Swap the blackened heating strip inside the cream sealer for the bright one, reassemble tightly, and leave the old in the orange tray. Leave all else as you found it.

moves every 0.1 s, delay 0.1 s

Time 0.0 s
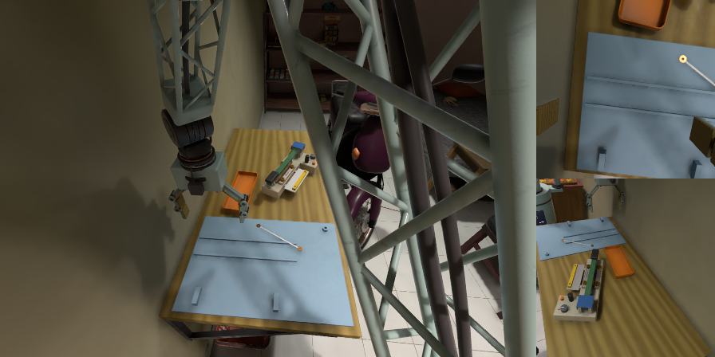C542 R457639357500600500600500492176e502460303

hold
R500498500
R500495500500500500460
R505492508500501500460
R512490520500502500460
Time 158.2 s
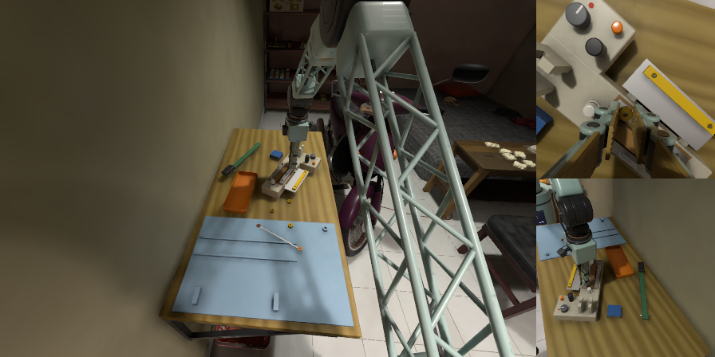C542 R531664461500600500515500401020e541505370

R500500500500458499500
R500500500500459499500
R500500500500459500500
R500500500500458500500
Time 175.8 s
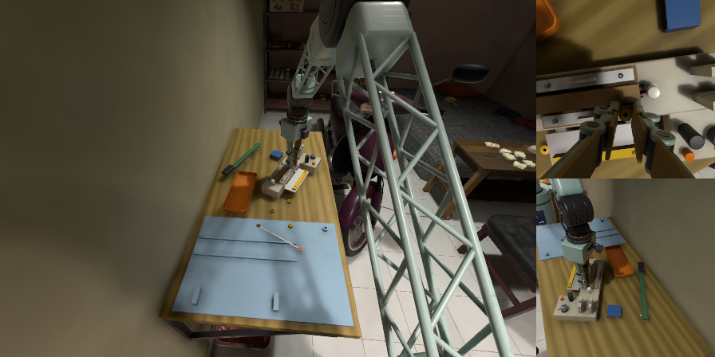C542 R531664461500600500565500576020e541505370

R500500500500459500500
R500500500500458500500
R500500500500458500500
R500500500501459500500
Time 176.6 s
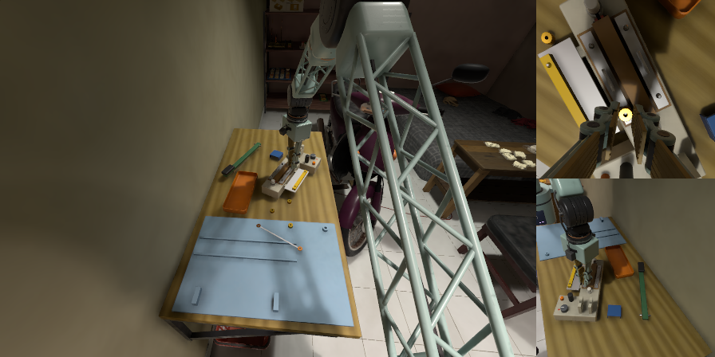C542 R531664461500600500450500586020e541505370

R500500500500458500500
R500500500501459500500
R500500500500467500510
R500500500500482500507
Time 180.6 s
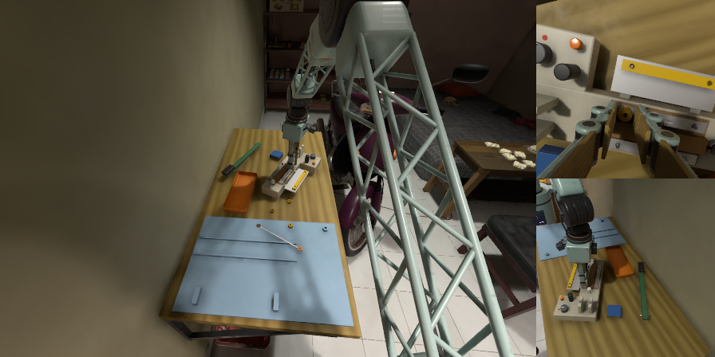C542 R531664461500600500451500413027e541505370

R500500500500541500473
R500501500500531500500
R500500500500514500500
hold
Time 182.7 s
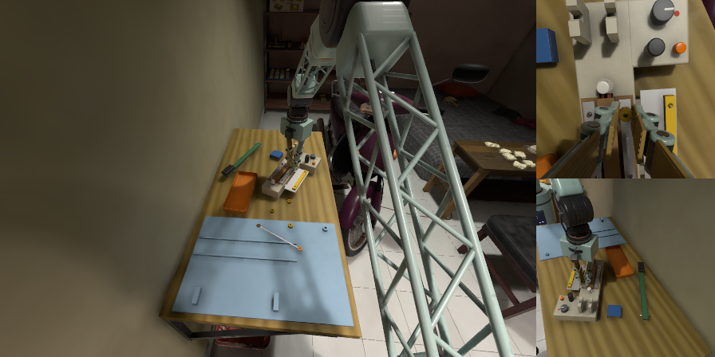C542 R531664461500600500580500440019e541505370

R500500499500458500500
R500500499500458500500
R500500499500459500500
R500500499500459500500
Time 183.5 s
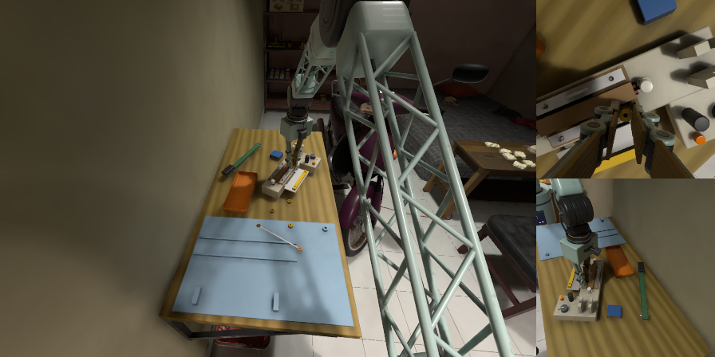C542 R531664461500600500583500556019e541505370

R501500499500459499500
R501500500500459499500
R500500500500459500500
R500500500500459500500
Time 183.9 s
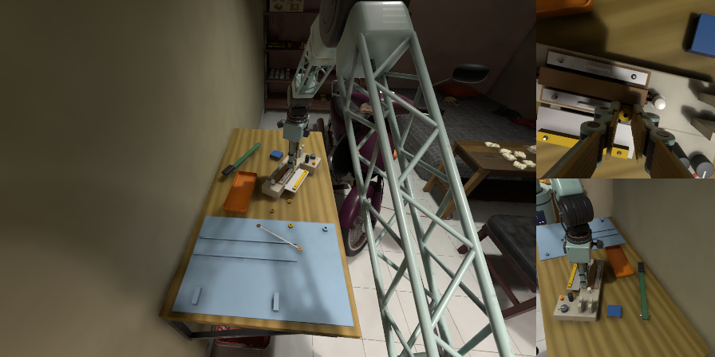C542 R531664461500600500535500594019e541505370

R501500500500459499500
R501500500500458499500
R500500500500458500500
R500500500500459500500
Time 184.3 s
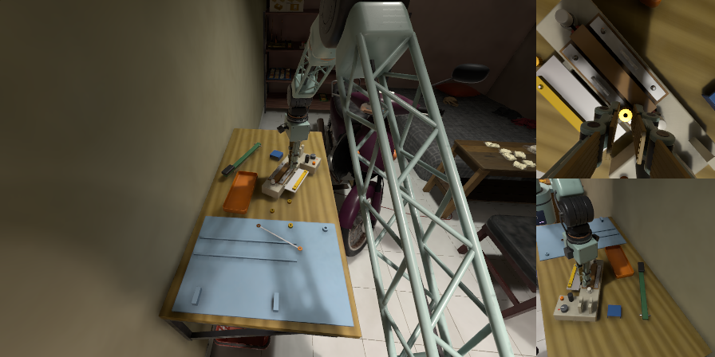C542 R531664461500600500474500596019e541505370

R500500500500459500500
R500500500501459500500
R500500500500459500500
R500500500500464500500
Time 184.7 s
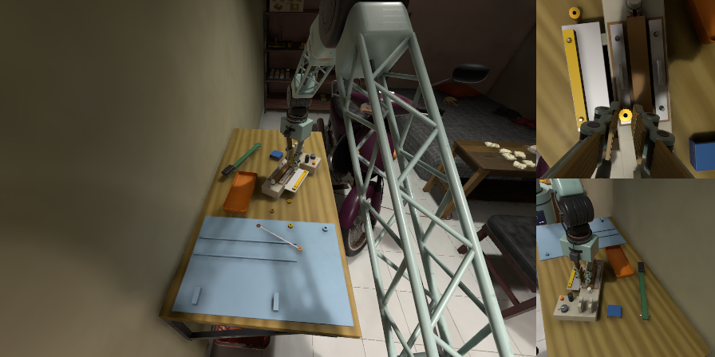C542 R531664461500600500422500563019e541505370

R500499500500479500500
R501497500
R500496500
R500496500
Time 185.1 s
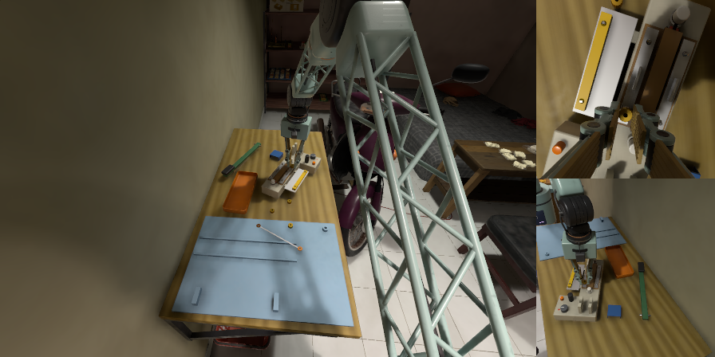C542 R531664461500600500406500534019e541505370

hold
hold
hold
R500497500
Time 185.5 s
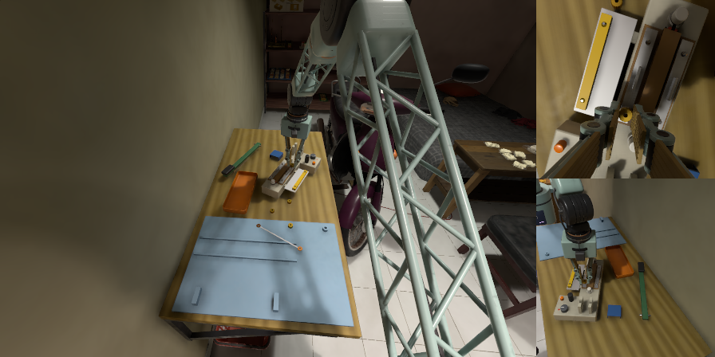C542 R531663461500600500406500534019e541504369

R499493499500501500500
R493485490500506500500
R484480479500512500500
R475482465500515500500
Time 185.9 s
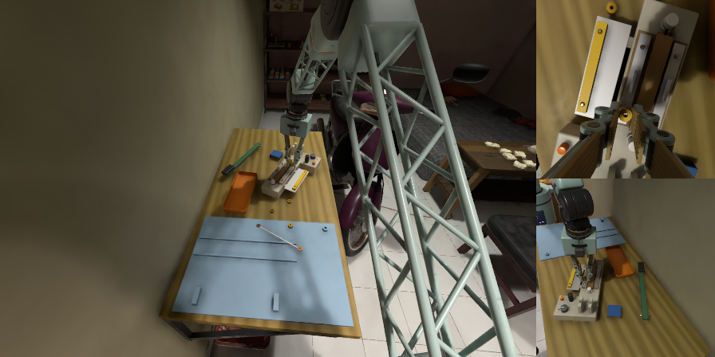C542 R529658458500600500408500540019e540502367

R469488457499516500500
R465495452498516500500
R464499451498517500500
R465505451498518500500
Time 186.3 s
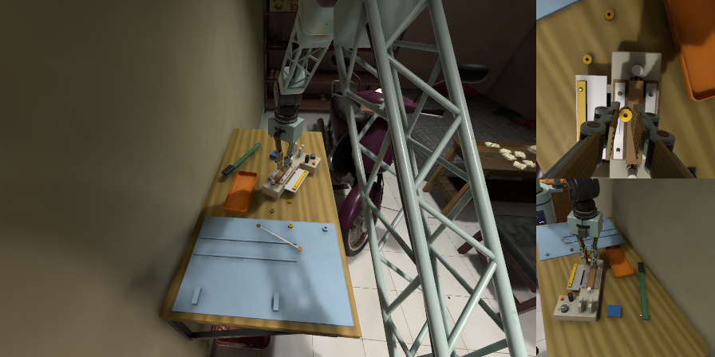C542 R516654440500600502420499560019e533489356

R465508452498518501500
R466514453497518501500
R467520454497518501500
R470529458498517501500
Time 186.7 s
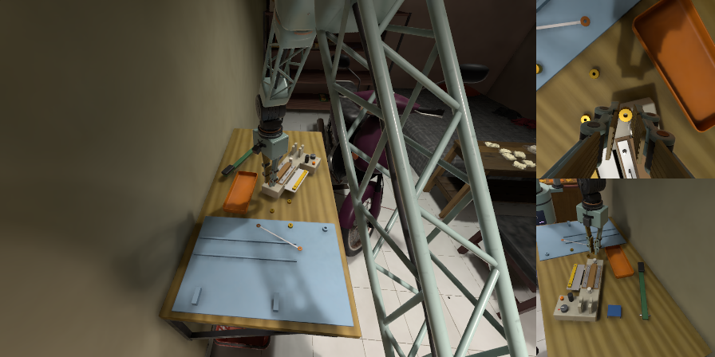C542 R501658420501600501440499580019e523483347

R474536464499516501500
R482540475499515501500
R490539485498514501500
R496529494499509501500
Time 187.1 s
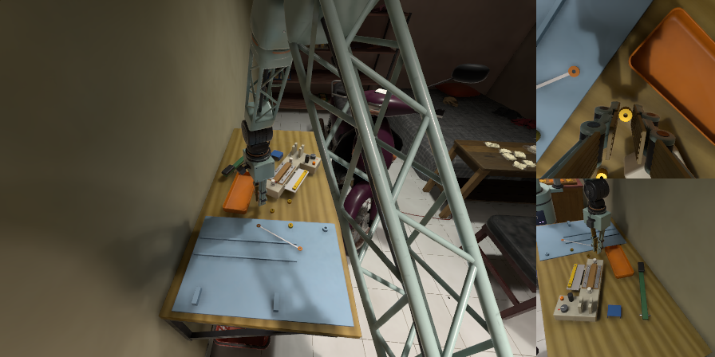C542 R492673406501600501460500592019e513486348

R499517498
R500507499
R500504500500500501511
hold
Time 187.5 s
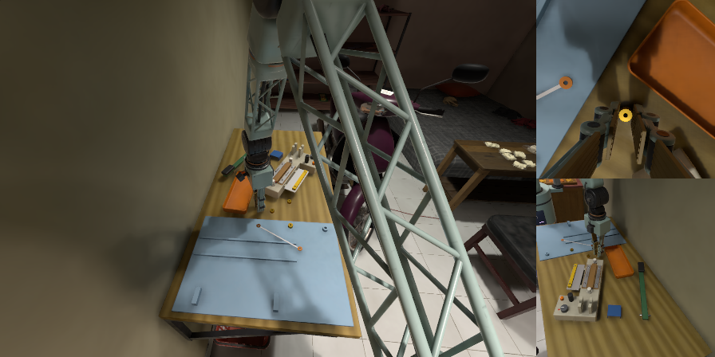C542 R491680405500600500465500594019e511492352

hold
hold
hold
hold
R500494500
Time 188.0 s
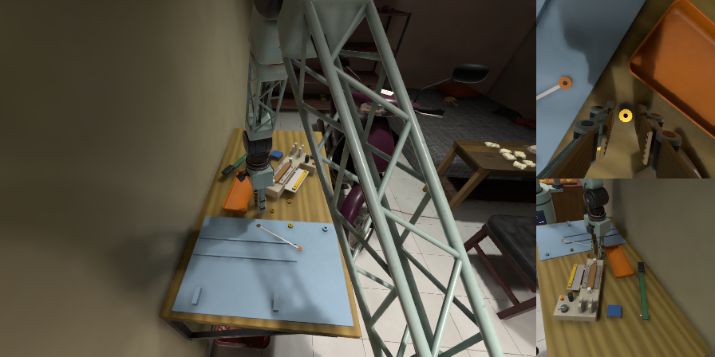C542 R491681405500600500465500594030e511492352

R501486501500501500516
R503473504500506500500
R507464509500512500500
R514459518500515500500
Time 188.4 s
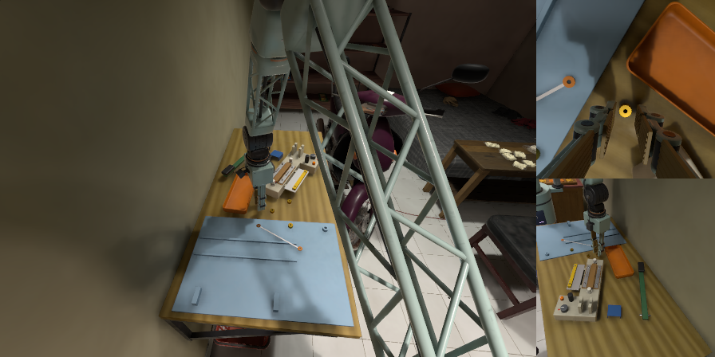C542 R491675406500600500469500595033e513488349

R521461526499516500500
R527468534499517500500
R530474537499518499500
R532480540500518499500
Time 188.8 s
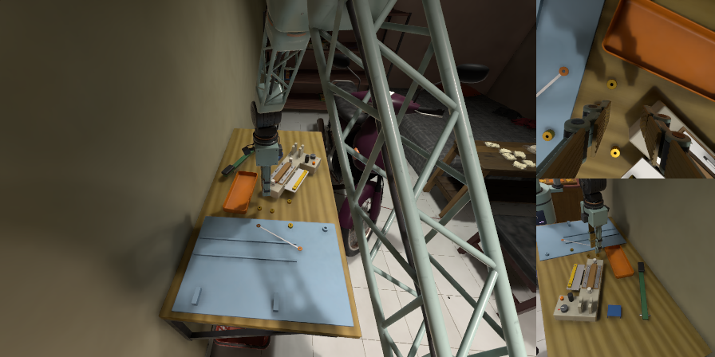C542 R499658416499600500492500600046e522482345

R533486542501518499500
R534491543501519499500
R534496542501518499500
R532503540501517499500
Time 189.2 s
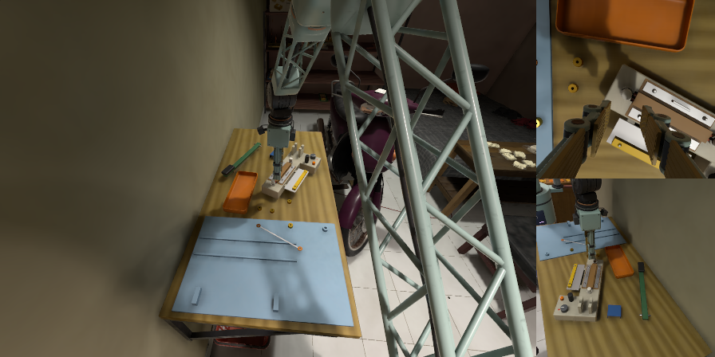C542 R513651433500600499519501598046e531485351

R528508535501517499500
R519513524501516499500
R510513512502514499500
R503509505
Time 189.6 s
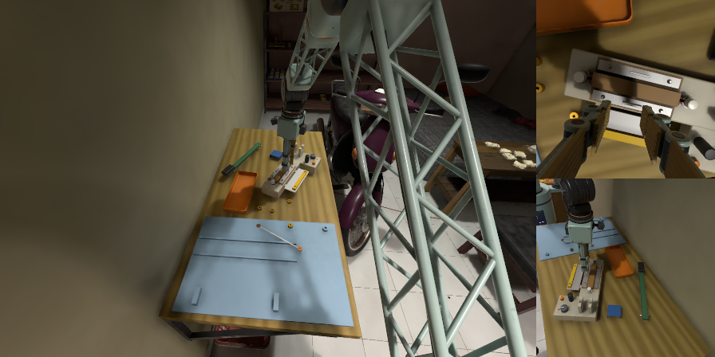C542 R524654447500600498543502590046e537493359

R500504501502502499500
hold
hold
R500508500
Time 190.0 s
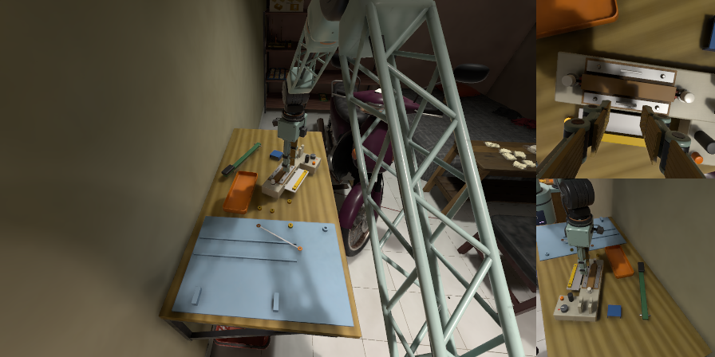C542 R525656449500600500549500587046e538494360

R500516500
R500521500
R500519500
R500513500
